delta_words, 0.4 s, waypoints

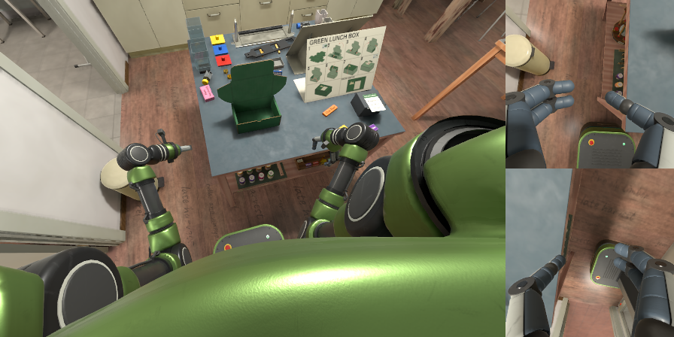R 299 714 385, 0 100 0, 57 0 -82, 71, tips 0 -45 146, 12 44 147, -12 43 147. L -327 700 395, -14 85 51, 97 1 25, 40, tips 0 29 130, 12 -28 131, -12 -28 131. Base. Camera 821, 0 91 41, 100 0 0

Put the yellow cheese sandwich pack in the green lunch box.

R left 1 up 1 near 1 open 1t500500500i500500500m500500500 L left 2 near 1 tipaway 0 close 1t500500499i500500500m500500500 B505492500
